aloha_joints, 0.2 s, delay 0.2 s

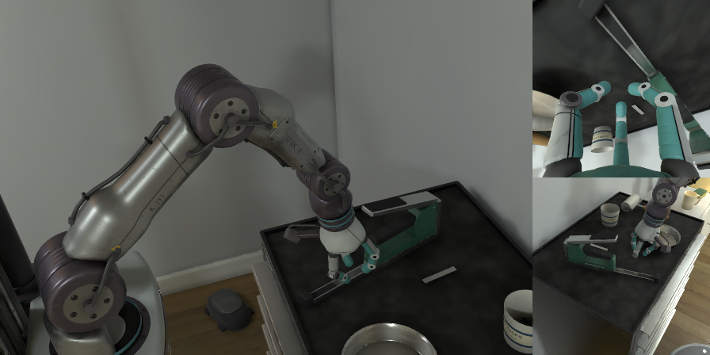R joints -13 46 102 21 -21, 480 100 75, 20 5 -98, 81 56 20, 27, tips 0 -22 123, 15 9 123, -18 10 123. Torso joints 795. Camera 214 -641 837, 15 81 -57, 96 -25 -11
[-0.231, 0.796, 1.773, 0.360, -0.364, 0.23, 0.000, -0.022, 0.123, 0.015, 0.009, 0.123, -0.018, 0.010, 0.123, 0.795]

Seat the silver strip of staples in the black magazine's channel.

[-0.158, 0.920, 1.549, 0.197, -0.901, 0.24, 0.000, -0.022, 0.123, 0.019, 0.010, 0.123, -0.019, 0.011, 0.123, 0.795]
